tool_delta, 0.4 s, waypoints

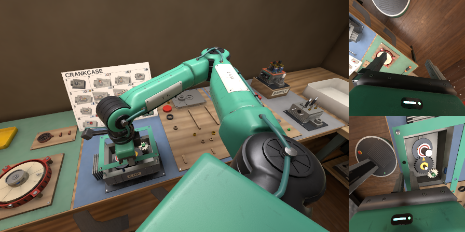R -146 459 284, 0 100 1, -30 -1 95, 17. L -517 166 -50, 0 100 0, -66 0 -75, 110. Base. Head -49 42. Camera 594, 0 68 74, 100 0 0

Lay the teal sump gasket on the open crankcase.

R499501504500500500495 L500500500500500500500 B500500500 E501500
